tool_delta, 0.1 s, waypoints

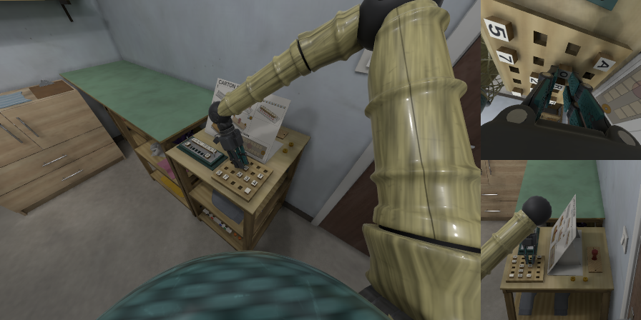R 2 516 491, 34 91 -25, 60 0 80, 21. Head -5 46. Camera 565, 0 71 70, 100 0 0

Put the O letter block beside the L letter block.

R497500493500500500490 E502500
